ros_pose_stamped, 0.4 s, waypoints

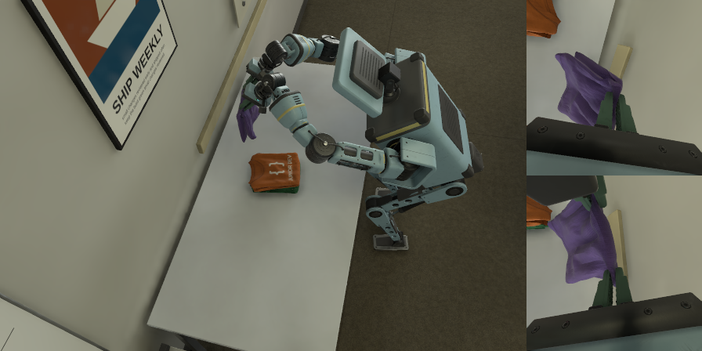R 740 -54 308, 65 25 -72, 74 1 67, 7. L 736 58 309, 67 -4 -74, 74 0 67, 7. Base. Camera 355 1242 1638, 16 -53 -83, -99 -13 -10
right_pose: {position: {x: 0.7404, y: -0.0539, z: 0.3085}, orientation: {x: 0.620, y: 0.690, z: 0.332, w: 0.170}}
right_gripper: {position: 0.0069}
left_pose: {position: {x: 0.7361, y: 0.0584, z: 0.3086}, orientation: {x: 0.664, y: 0.655, z: 0.243, w: 0.267}}
left_gripper: {position: 0.0074}
base: {forward: 0.0000, left: 0.0000, turn_left: 0.000}

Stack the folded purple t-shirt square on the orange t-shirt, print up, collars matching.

right_pose: {position: {x: 0.7403, y: -0.0537, z: 0.3087}, orientation: {x: 0.620, y: 0.691, z: 0.330, w: 0.170}}
right_gripper: {position: 0.0066}
left_pose: {position: {x: 0.7360, y: 0.0585, z: 0.3087}, orientation: {x: 0.665, y: 0.656, z: 0.240, w: 0.264}}
left_gripper: {position: 0.0070}
base: {forward: 0.0012, left: 0.0631, turn_left: 0.043}
